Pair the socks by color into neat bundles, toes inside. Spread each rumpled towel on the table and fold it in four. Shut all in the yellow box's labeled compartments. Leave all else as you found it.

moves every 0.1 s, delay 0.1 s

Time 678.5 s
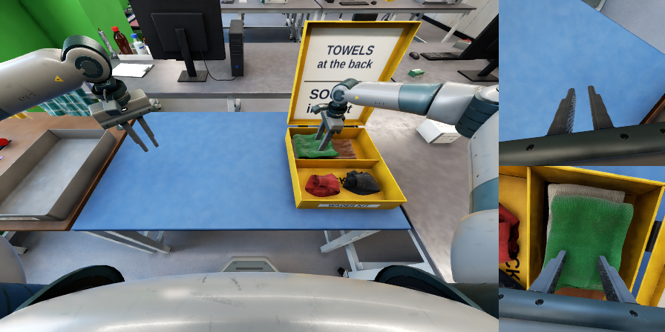C555 R580652385500600500500500600060e625557317 L413610341500600500421500438024e347554289 E500554

hold
R500501499
hold
R501501499
hold
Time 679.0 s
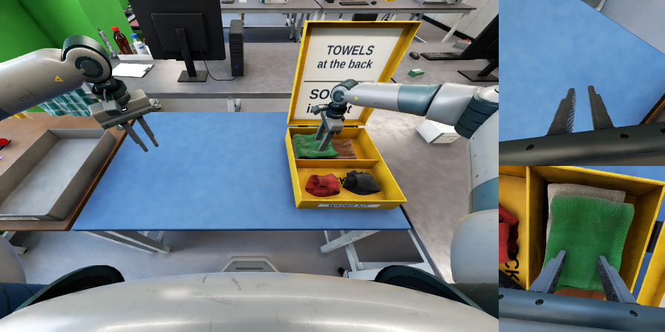C555 R580653385500600500500500600060e624557317 L413610341500600500421500438024e347554289 E500554

R501501499
R500501499
hold
hold
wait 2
R500500499
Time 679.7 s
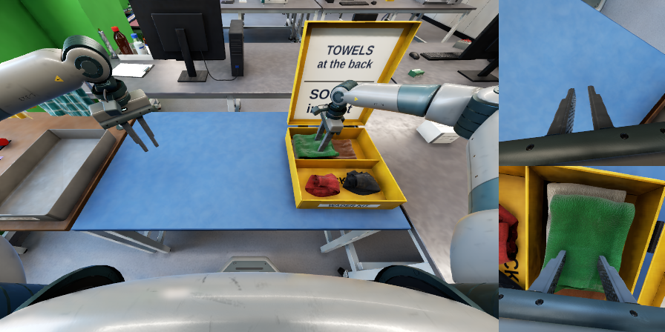C555 R580653385500600500500500600060e624557317 L413610341500600500421500438024e347554289 E500554

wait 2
R501500499
R503500499
R505500499
R506500499
R507500499
R508500499
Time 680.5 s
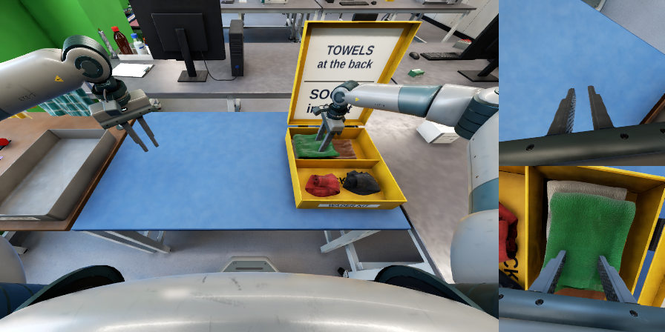C555 R581654385500600500500500600060e625558316 L413610341500600500421500438024e347554289 E500554

R509500499
R508500499
R508500499
R506500499
R505500499
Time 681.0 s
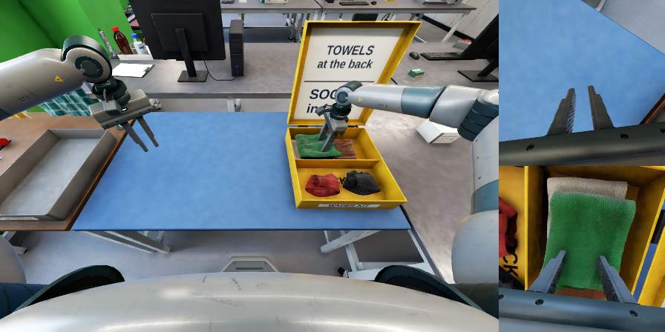C555 R584654385500600500500500600060e626558315 L413610341500600500421500438024e347554289 E500554

hold
hold
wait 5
R501488499
R501476499
R501462498
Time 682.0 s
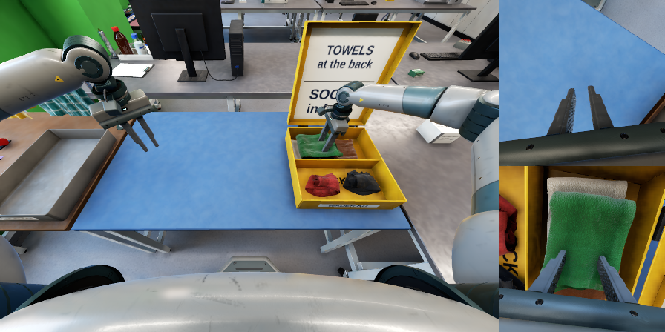C555 R585652384500600500500500600060e627557315 L413610341500600500421500438024e347554289 E500554

R500455497499501500500
R499449492499504500500
R498447487499508500500
R496448480500510500500
R494453474500511500500e511475487
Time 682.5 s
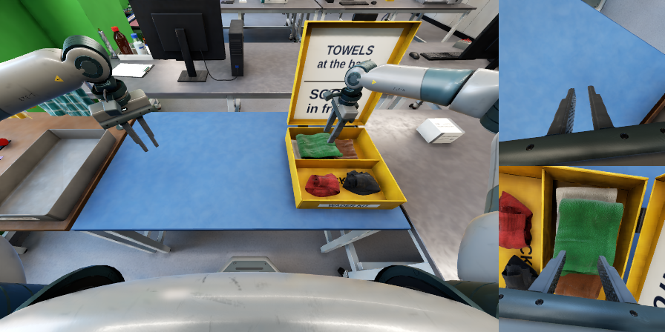C555 R585633382500600500506500600060e631547311 L413610341500600500421500438024e347554289 E500554

R494460472500510500500
R494468473499508501500
R496480481499505500500
R498490490
hold
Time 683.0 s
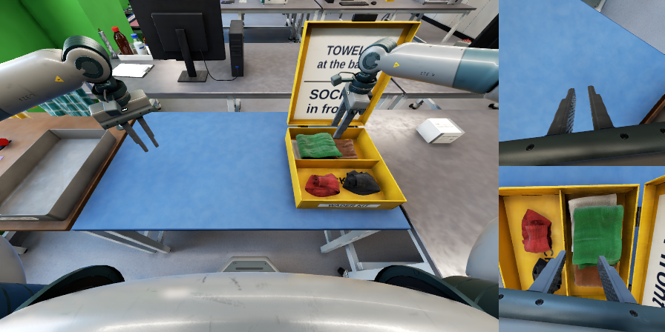C555 R583619373500600500518500598060e635541306 L413610341500600500421500438024e347555290 E500554

hold
R500499499
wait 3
R499499499
hold
hold
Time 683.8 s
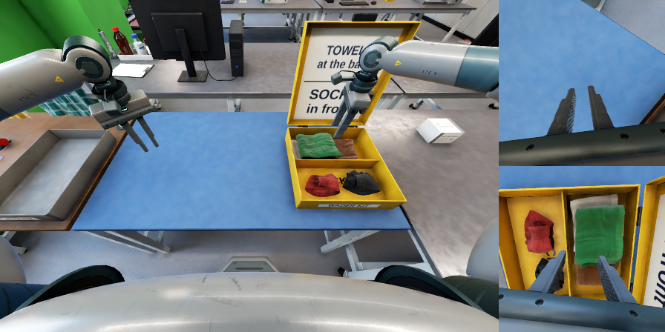C555 R582619372500600500518500598060e635541306 L413610341500600500421500438024e347555289 E500554

hold
R500498499
R500495499e499497501 L500495499e501497502
R500488499e499490501 L500489499e501491502
R500480499e499482501 L500480499e501482502
R500472498e499476501 L501472498e501476502
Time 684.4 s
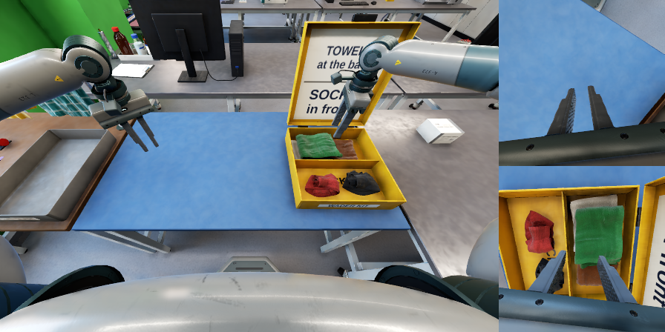C555 R582618372500600500518500598060e635539306 L413610341500600500421500438024e347554289 E500554

R500466498e499472501 L501466498e502471503
R500466498e499471501 L500465499e502470503
R500469499e498471502 L500468499e502471502
R500472499e498473502 L500472499e501473502
R500473500e498474502 L500474499e501475502
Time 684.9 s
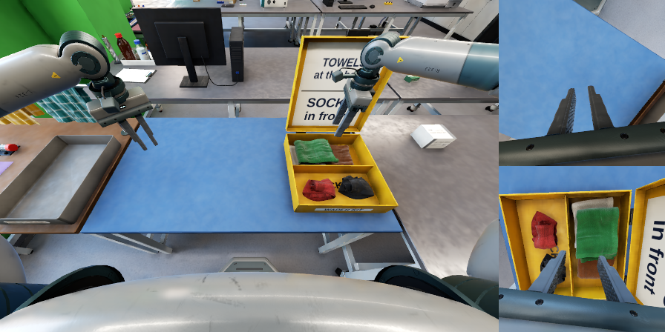C555 R582617372500600500518500598060e635539306 L413608341500600500421500438024e347553290 E500554

R500473499e498475502 L500474499e501475502
R500474499e498476502 L500474499e501476502
R500476499e499477502 L500476498e501477502
R500475499e499476502 L500474499e501476502
R500474499e499474502 L500474499e501474502
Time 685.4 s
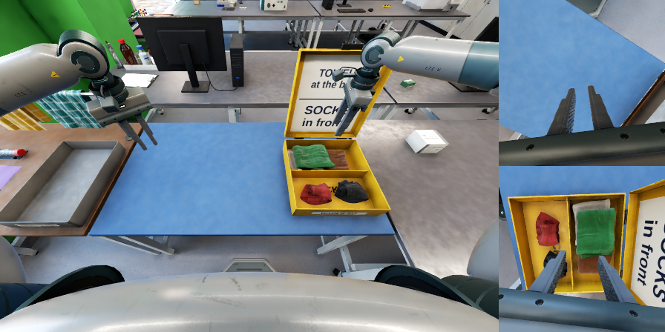C555 R582617372500600500518500598060e635539306 L413608341500600500421500438024e347553289 E500554

R500477499e499474502 L500477499e501474502
R500484498e498483503 L500484498e501481501
Re498490502 L500492498
hold
hold
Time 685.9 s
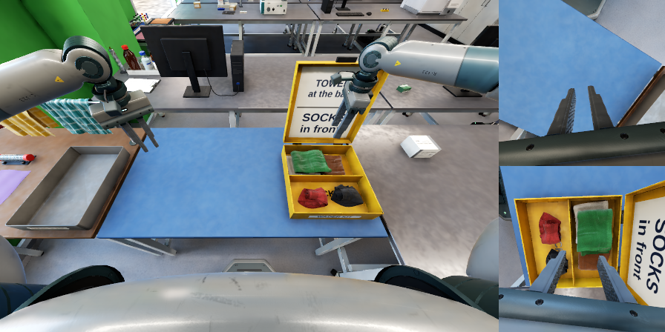C555 R582619372500600500518500598060e635540306 L413610341500600500421500438024e347555289 E500554

hold
hold
hold
R503488500502499500496
R505476501504498500500
R507466504507497500500
